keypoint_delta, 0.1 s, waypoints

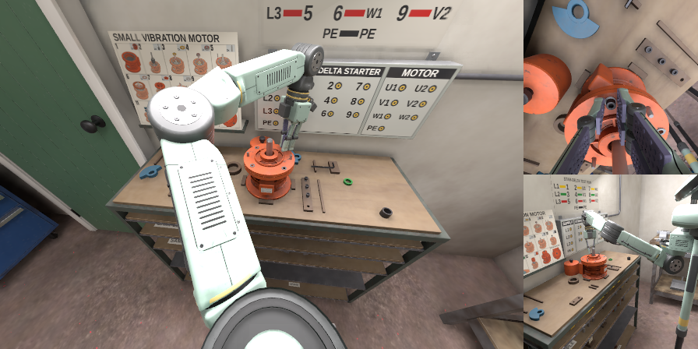R 82 335 509, -13 99 -11, 49 -3 -87, 16. Base. Head 9 43. Camera 495, 0 68 73, 100 0 0

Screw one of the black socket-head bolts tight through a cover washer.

R499500500482495472517505525 B500500500 E497499
